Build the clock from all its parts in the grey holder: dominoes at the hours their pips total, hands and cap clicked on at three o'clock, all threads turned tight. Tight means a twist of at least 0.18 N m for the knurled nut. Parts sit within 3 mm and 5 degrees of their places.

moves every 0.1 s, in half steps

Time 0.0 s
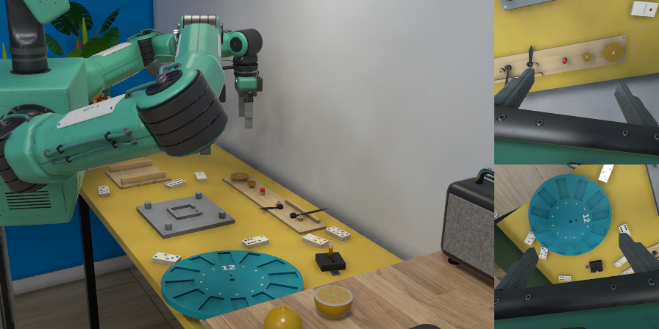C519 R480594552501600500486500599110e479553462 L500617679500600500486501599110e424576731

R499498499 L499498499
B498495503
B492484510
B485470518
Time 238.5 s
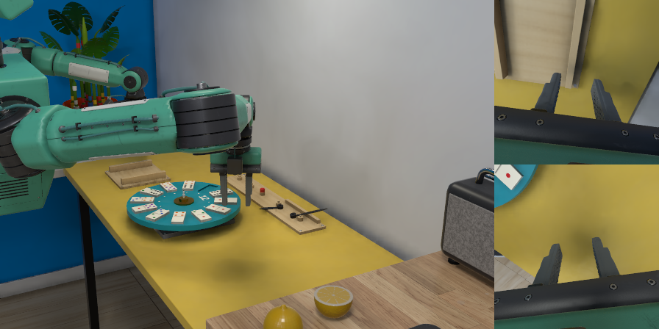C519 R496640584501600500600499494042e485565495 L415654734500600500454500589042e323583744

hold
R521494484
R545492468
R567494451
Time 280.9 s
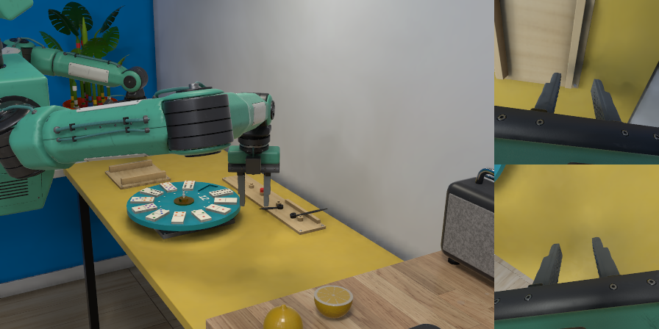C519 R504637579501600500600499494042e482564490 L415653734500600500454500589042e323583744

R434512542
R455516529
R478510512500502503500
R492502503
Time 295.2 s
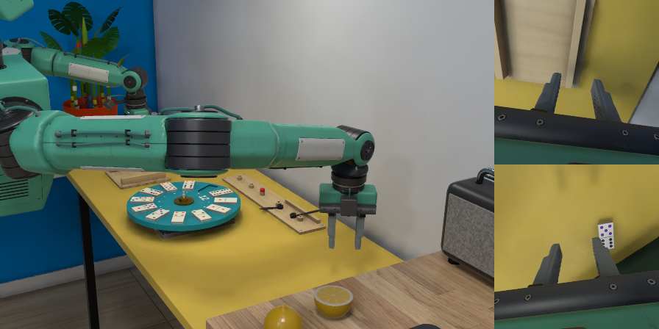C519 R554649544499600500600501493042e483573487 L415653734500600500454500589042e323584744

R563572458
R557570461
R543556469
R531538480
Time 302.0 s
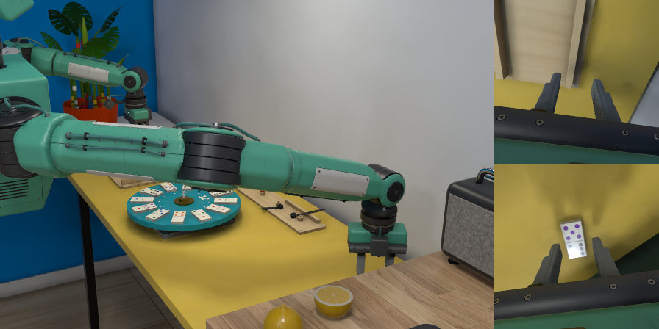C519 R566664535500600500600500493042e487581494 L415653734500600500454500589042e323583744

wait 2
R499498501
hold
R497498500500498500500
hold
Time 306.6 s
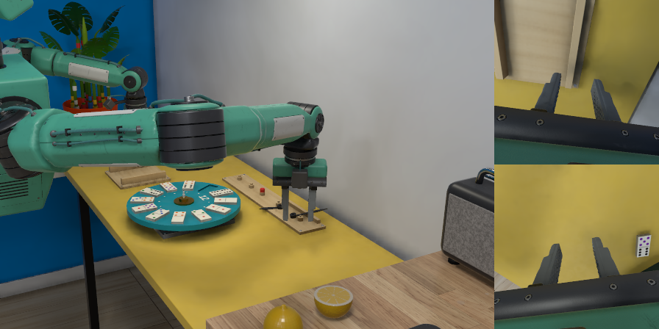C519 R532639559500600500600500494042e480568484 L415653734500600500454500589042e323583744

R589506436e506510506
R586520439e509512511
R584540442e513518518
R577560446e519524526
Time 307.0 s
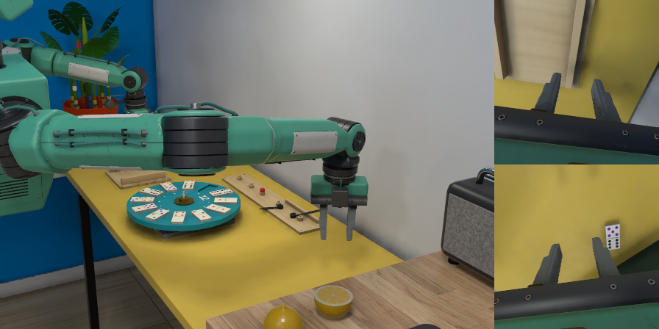C519 R550645546499600500600501494042e482571486 L415653734500600500454500589042e323583744

R568570452
R563572458
R557568461
R543556469
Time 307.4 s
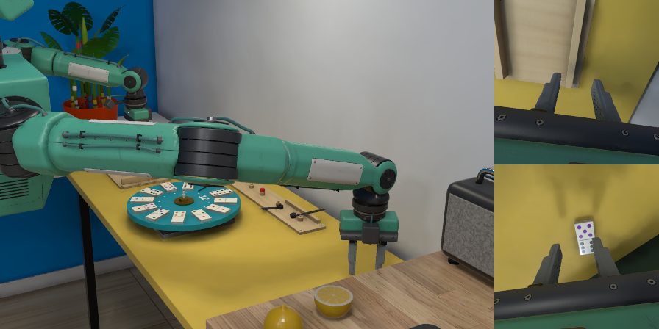C519 R563660537499600500600501494042e486578492 L415653734500600500454500589042e323583744

R529540478
R515520490
hold
hold
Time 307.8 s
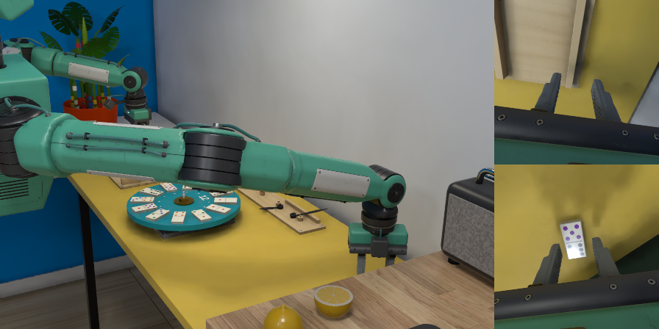C519 R567664535500600500600500494042e488582495 L415653734500600500454500589042e323583744

hold
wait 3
R497496500
hold
hold
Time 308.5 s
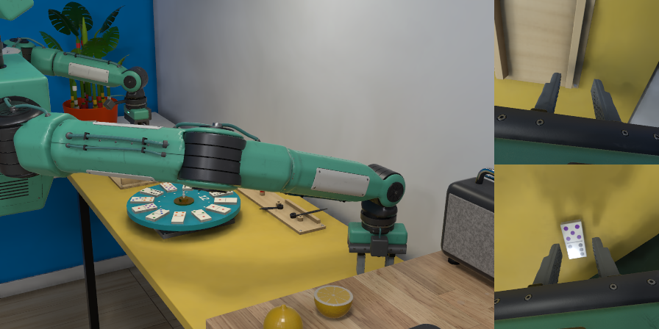C519 R566664535500600500600500494042e487581495 L415653734500600500454500589042e323583744

hold
R482478510
R464454523
R448432534
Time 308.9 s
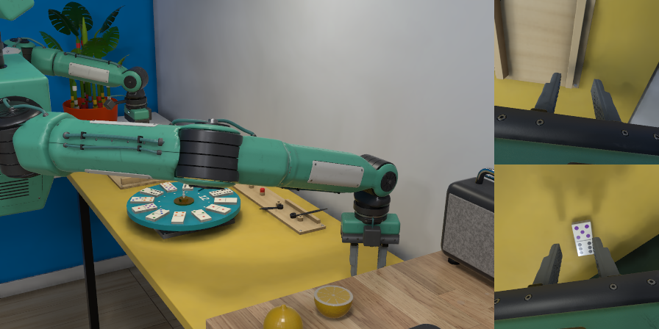C519 R562658538500600500600500494042e486579492 L415653734500600500454500589042e323583744

R439422541e483460475
R433418544e483460478
R429420548e484464482
R422434552e486470486
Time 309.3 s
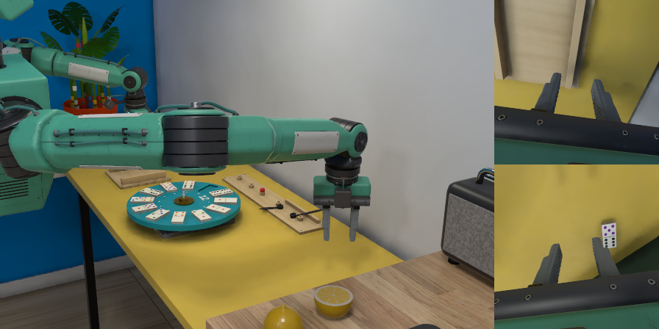C519 R548642548501600500600499494042e482571486 L415653734500600500454500589042e323583744

R413450558
R408474561
R406488563
R404498563
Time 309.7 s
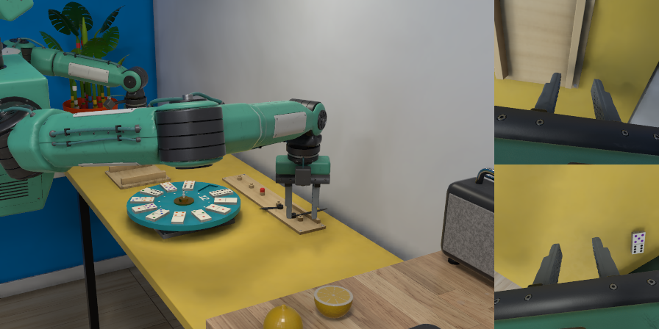C519 R529637562501600500600499494042e480567484 L415653734500600500454500589042e323584744

R402498564
R404500566e512486525
R404500566e513480532
R408502561e515482536
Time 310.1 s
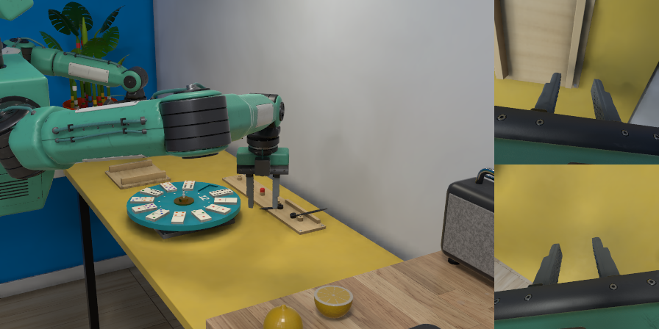C519 R508637576501600500600499494042e482564488 L415654734500600500454500589042e323583744

R415506554e516488538
R434512542
R455516529
R478510515
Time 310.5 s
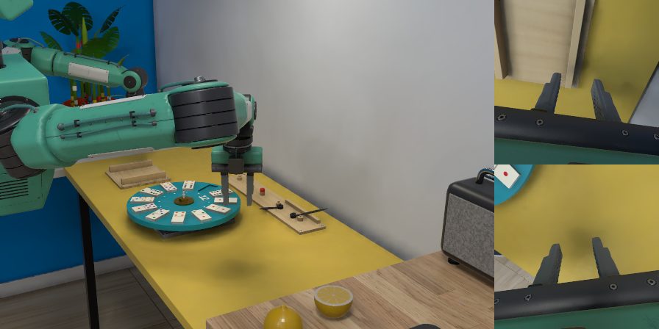C519 R496640584501600500600499494042e485563495 L415654734500600500454500589042e323583744

R492502503
R497500497501500501500
hold
R500498497
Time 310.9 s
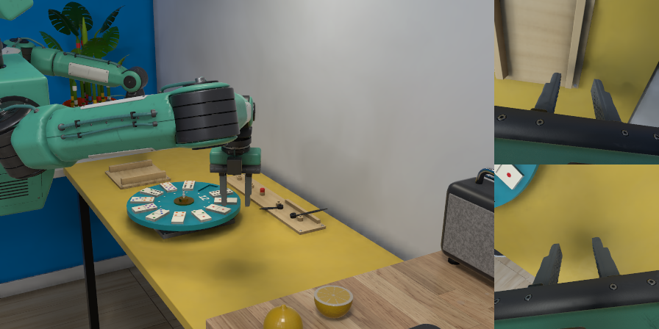C519 R496640584500600500600500494042e485563495 L415653734500600500454500589042e323583744

hold
R501498499
hold
R500498497
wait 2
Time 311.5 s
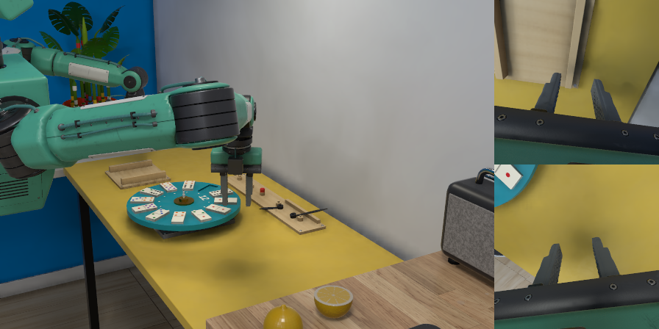C519 R496640584500600500600500494042e485563495 L415653734500600500454500589042e323583744

hold
R521496484
R545492468
R567492451
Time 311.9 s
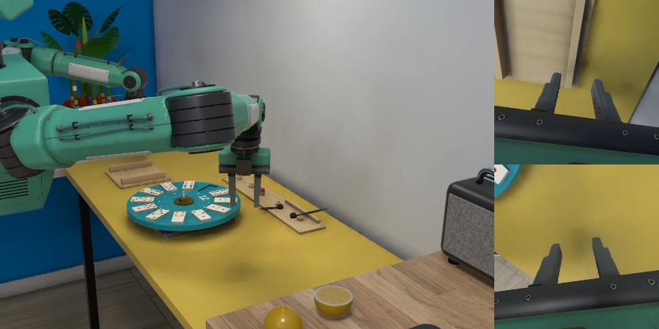C519 R503639580500600500600500494042e484564492 L415653734500600500454500589042e323583744

R582496440e487508471
R591498435
R593498434
R592498436
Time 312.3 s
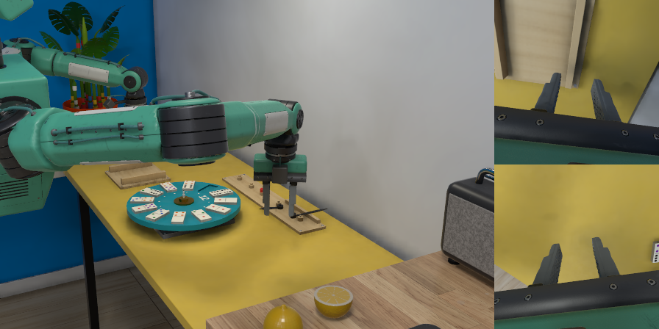C519 R522639566500600500600501494042e481567486 L415653734500600500454500589042e323583744

R591498435
R591502435e500508497
R589506436e506502508
R586520439
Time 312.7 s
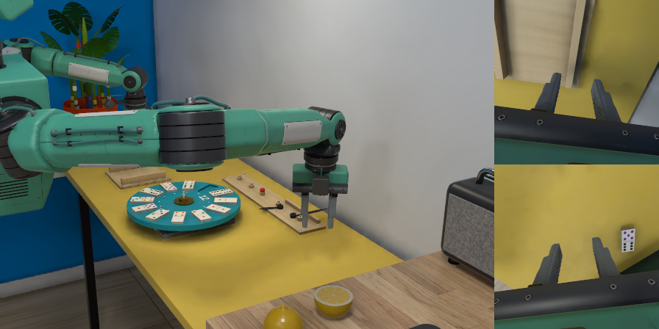C519 R541640553499600500600501494042e480569484 L415653734500600500454500589042e323583744

R584538442
R577560446
R570570453
R563572458500500497500
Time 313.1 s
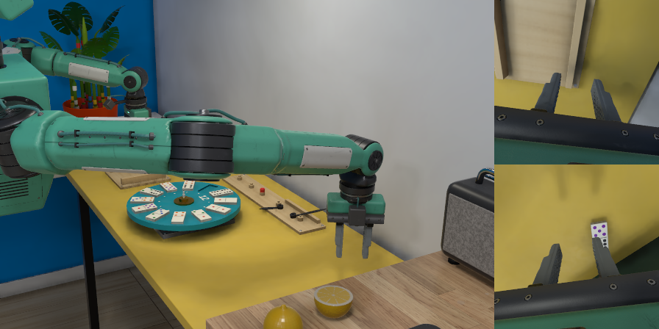C519 R558653541499600500600501494042e484574488 L415653734500600500454500589042e323583744

R556568462
R543556469
R529540478
R515520490
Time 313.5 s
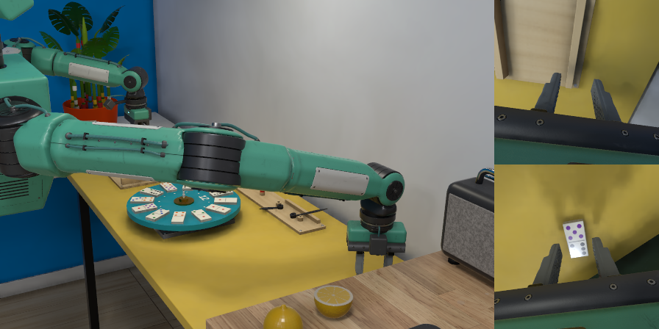C519 R566664535500600500600500493042e487581494 L415653734500600500454500589042e323583744

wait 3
R499498499
hold
hold
R497498500
hold
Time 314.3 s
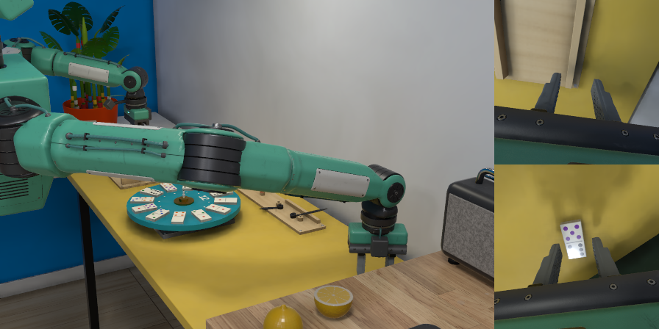C519 R566664535500600500600500493042e487582494 L415653734500600500454500589042e323583744

R497498500
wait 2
R482478510
R464454523e490468485
R448432534e485460478
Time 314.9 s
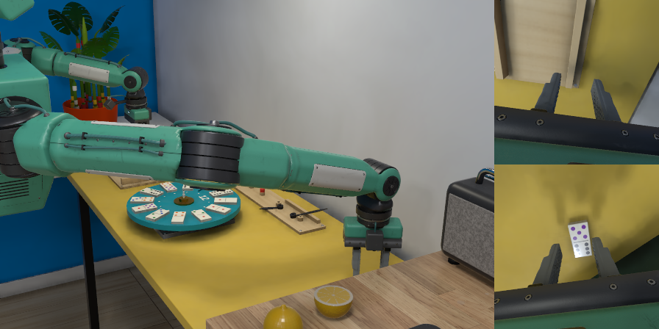C519 R563660537500600500600500494042e486579492 L415653734500600500454500589042e323583744

R439420541
R433416544
R430420547
R422436552
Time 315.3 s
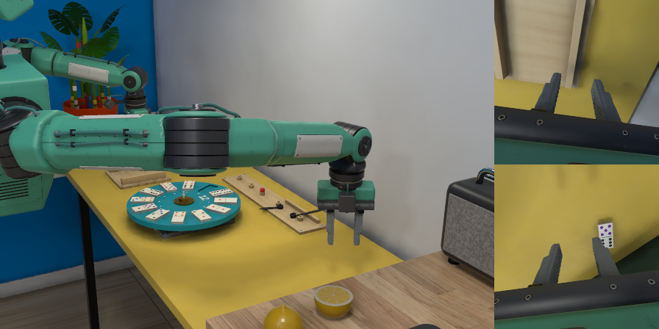C519 R550643547501600500600499493042e482571486 L415653734500600500454500589042e323584744

R413452558
R408472561e496480499
R405490561e500482506
R404498563
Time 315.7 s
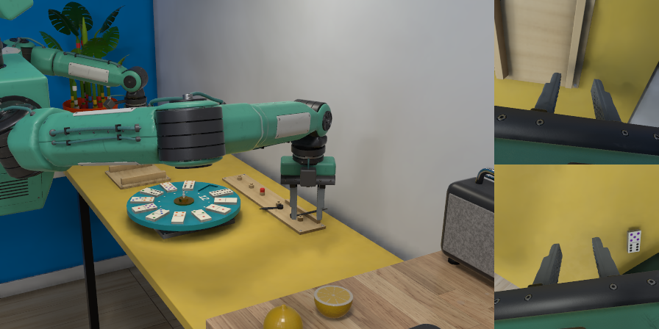C519 R531637560501600500600499494042e480567484 L415653734500600500454500589042e323583744

R405500564
R404498566
R404500566e515484536
R408502561500500503500
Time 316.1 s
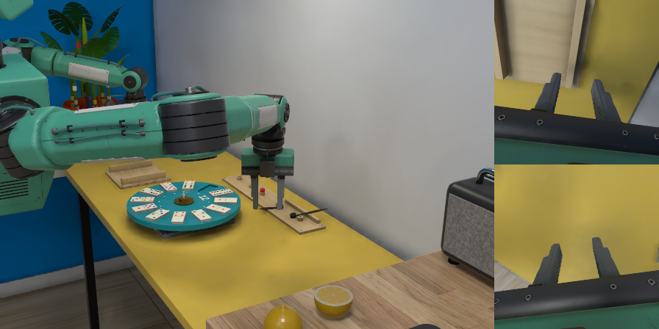C519 R511637574501600500600499493042e482564488 L415653734500600500454500589042e323583744

R415506557
R434512542
R455516526
R478510512
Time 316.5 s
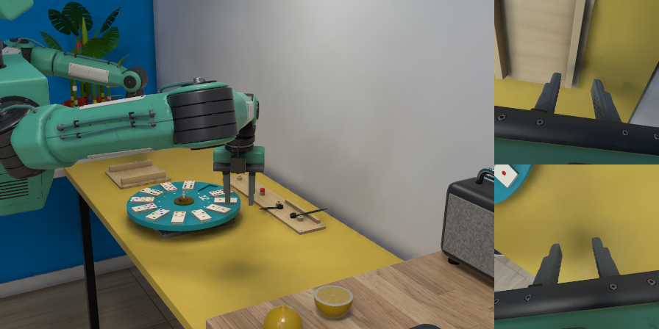C519 R497639584500600500600500493042e484563495 L415654734500600500454500589042e323583744

R492504503
hold
hold
R521494484
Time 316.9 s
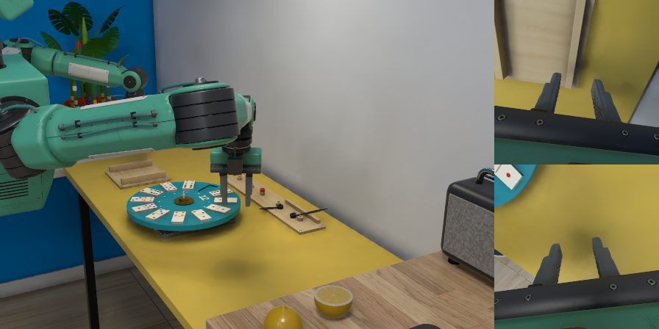C519 R496640584500600500600500493042e485563495 L415653734500600500454500589042e323583744

R545492468e491502480
R567492451e488508472
R584496439e487512468
R592498433e488516469
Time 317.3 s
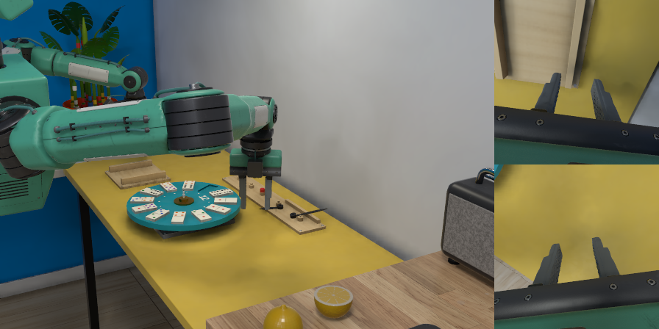C519 R509639575500600500600501494042e482565489 L415653734500600500454500589042e323583744

R593498434e491512478
R592498436e494510486
R591498435e497510492
R589500436500500497500e501510499
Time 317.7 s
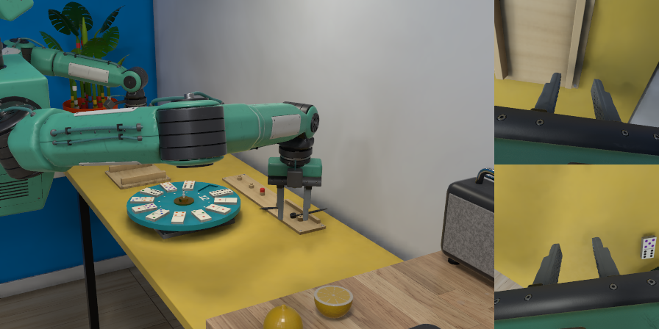C519 R529639561499600500600501493042e480568484 L415654734500600500454500589042e323584744

R591506437
R588522437
R584538442
R575558448
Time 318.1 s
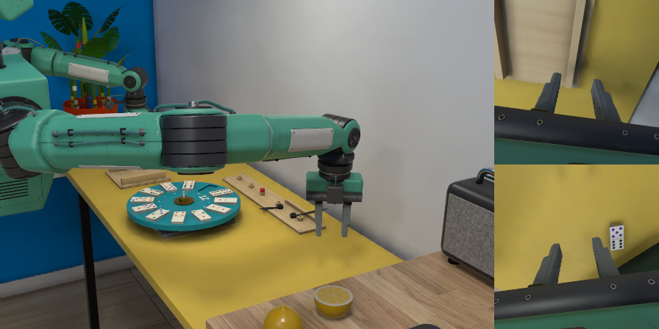C519 R548644548500600500600501493042e482571486 L415653734500600500454500589042e323583744

R568570452
R561574456
R557568461e523530539
R545554471
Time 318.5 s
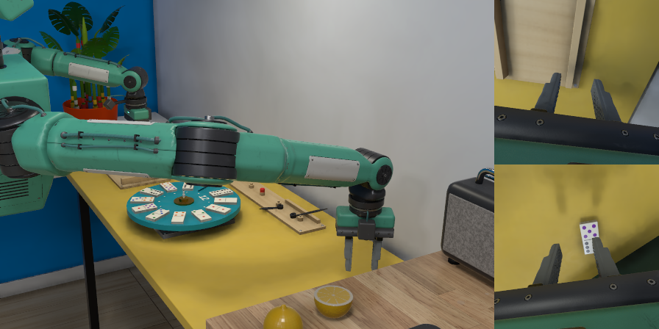C519 R562659538499600500600501493042e486578492 L415653734500600500454500589042e323583744

R531538480
R515520490
hold
R497498500
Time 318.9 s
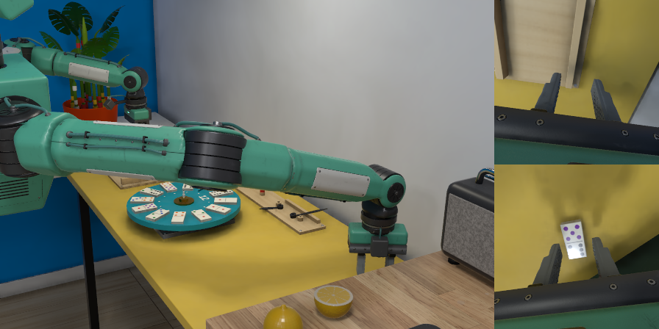C519 R566664535500600500600500493042e488581495 L415653734500600500454500589042e323583744

hold
hold
hold
R483478512
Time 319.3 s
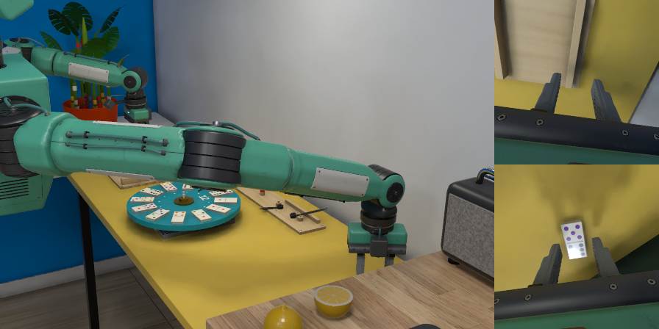C519 R566664535500600500600500493042e487581495 L415653734500600500454500589042e323583744

R465454522
R448430534
R437420539
R433416544
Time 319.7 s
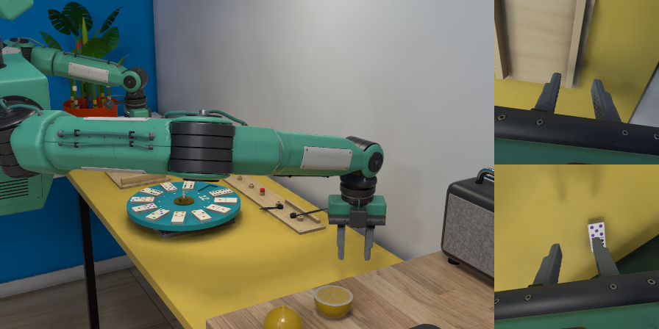C519 R555649543501600500600499493042e484575488 L415653734500600500454500589042e323583744

R430420547
R423436551e487470488
R415454557e491474495
R408472561e497480503
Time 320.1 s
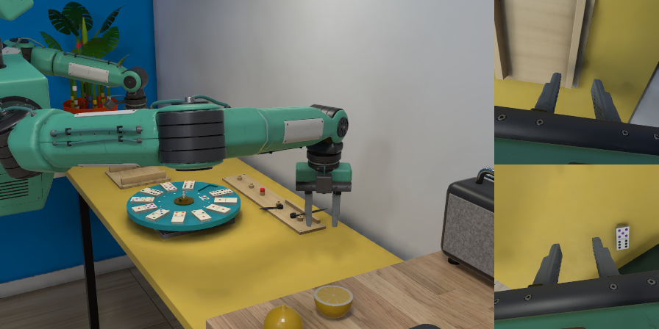C519 R539637555501600500600499493042e480568484 L415653734500600500454500589042e323583744

R405488564
R402498564
R402500564
R404498566
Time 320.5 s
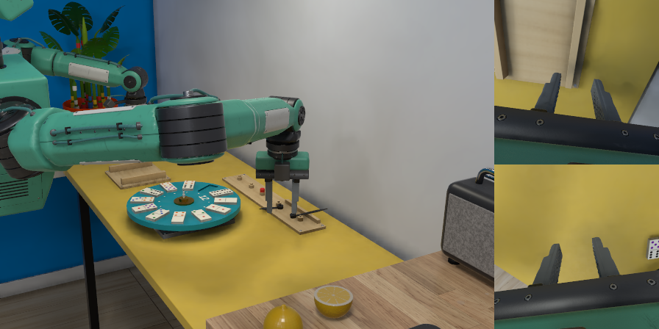C519 R519637569501600500600499493042e480566485 L415653734500600500454500589042e323583744

R405500564e515482536
R408504561500500503500
R416506555
R434512542
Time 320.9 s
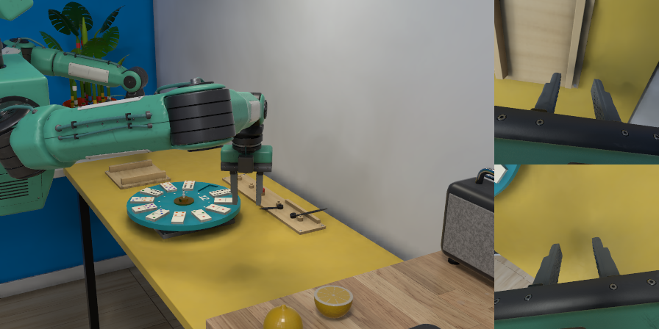C519 R500638582500600500600500493042e483563492 L415653734500600500454500589042e323583744

R455516526
R476510513
hold
hold
hold
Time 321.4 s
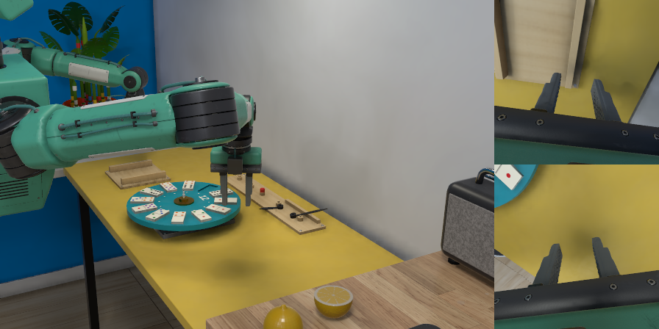C519 R496640584500600500600500493042e485563495 L415653734500600500454500589042e323583744

R521496484
R545492468e491502480
R570492451e487506468
R584496439e487512468
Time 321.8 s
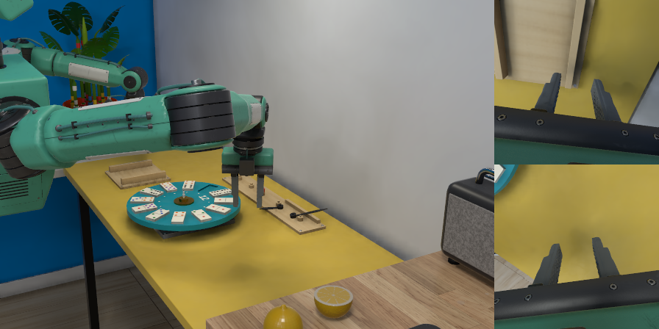C519 R505639579500600500600500493042e483564491 L415653734500600500454500589042e323583744

R591498435e490514473
R591498435e491512478
R592498436
R591500435
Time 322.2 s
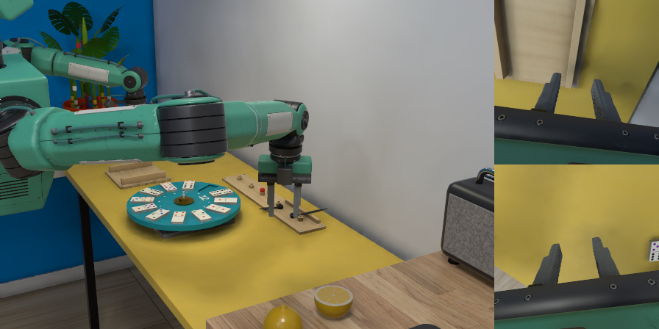C519 R524639565499600500600501493042e481567485 L415653734500600500454500589042e323583744

R591500435
R591506437500500497500
R588520440e509512511
R582538440e515516520
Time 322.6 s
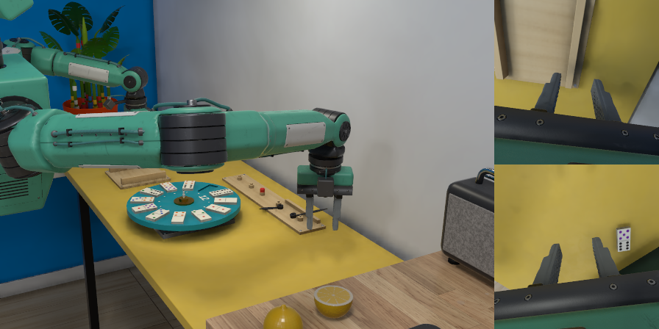C519 R544641551499600501600501493042e481570485 L415653734500600500454500589042e323583744

R575558448e519522526
R568570452
R561574456
R556570459
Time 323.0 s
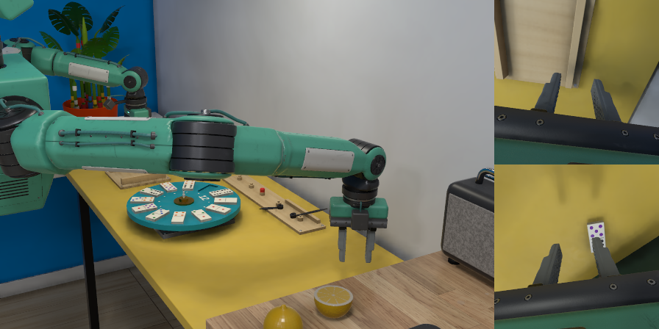C519 R559655540499600500600501493042e485576490 L415653734500600500454500589042e323583744

R546556469
R532538478
R515518490
R503504497
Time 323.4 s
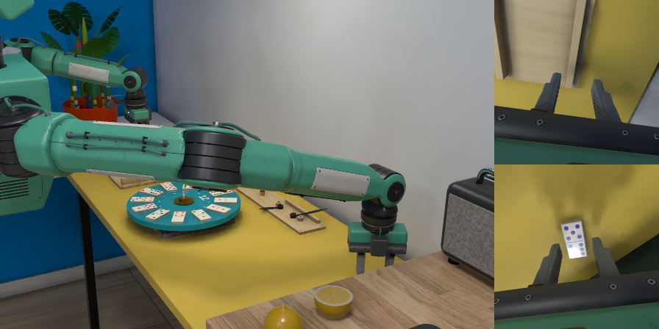C519 R566664535500600500600500493042e487581495 L415653734500600500454500589042e323583744

hold
hold
hold
hold
R482478510
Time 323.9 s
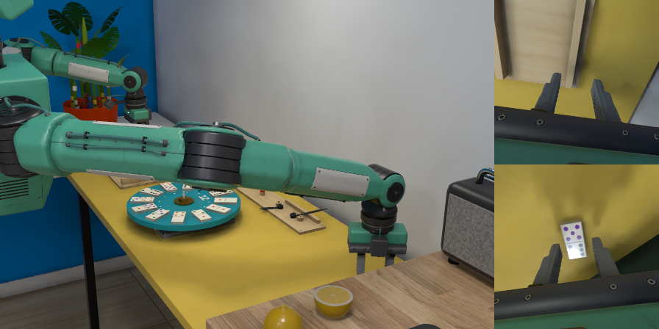C519 R566664535500600500600500493042e487581495 L415653734500600500454500589042e323583744

R464454523
R448432534
R439420541
R433416544e484460479
